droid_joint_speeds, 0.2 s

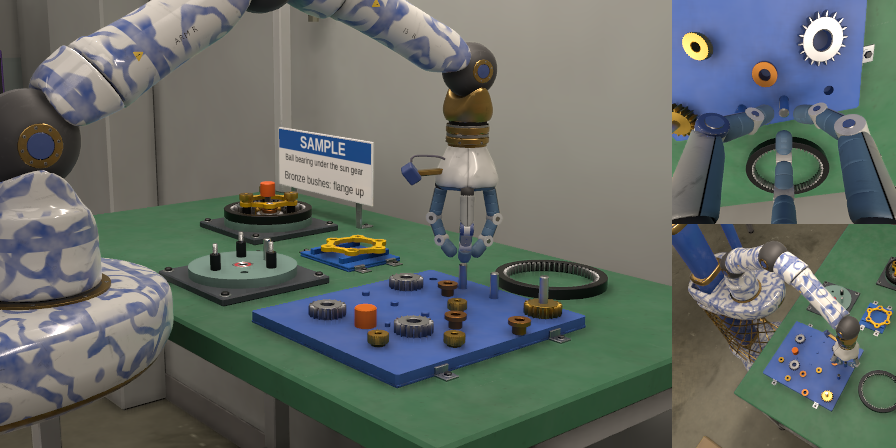R joints 9 51 -7 68 7 61 -62, 631 -129 894, 0 0 -100, 71 71 0, 23, tips 0 -20 146, 17 10 147, -17 10 146. Torso joints 526. Base. Camera -350 -1003 1223, 63 74 -22, 76 -65 0

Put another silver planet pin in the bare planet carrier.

[0.01, 0.02, 0.00, -0.02, 0.00, 0.00, -0.01, 0.83, 0.000, 0.000, 0.000, 0.000, 0.000, 0.000, 0.000, 0.000, 0.000, 0.000, 0.000, 0.000, 0.00]
